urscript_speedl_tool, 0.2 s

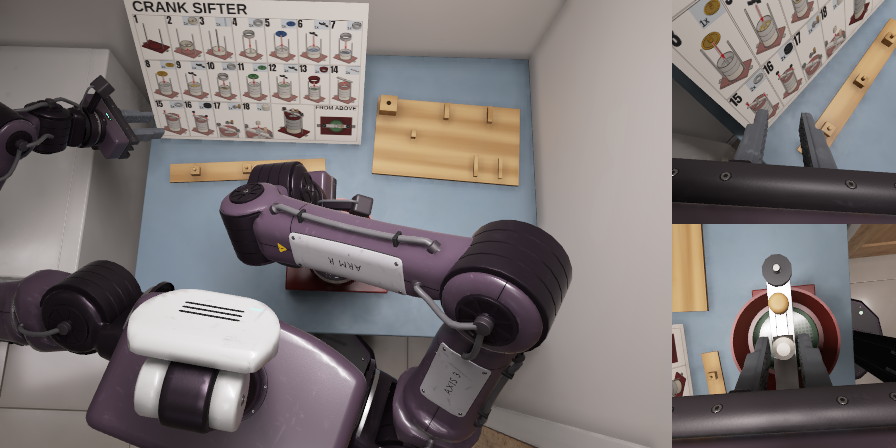R -1 868 207, 34 94 -1, -4 0 -100, 26. L -350 984 435, 52 78 36, 58 0 -82, 29. Base. Camera 1109, 0 97 24, 100 0 0

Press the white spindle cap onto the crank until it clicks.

speedl(in_tool([-0.001, -0.001, -0.036, 0.00, 0.00, 0.00]), a=5) # right
rq_move(174) # right
speedl(in_tool([0.000, 0.000, 0.000, 0.00, 0.00, 0.00]), a=5) # left
rq_move(187) # left
set_base([0.000, 0.000, 0.00])
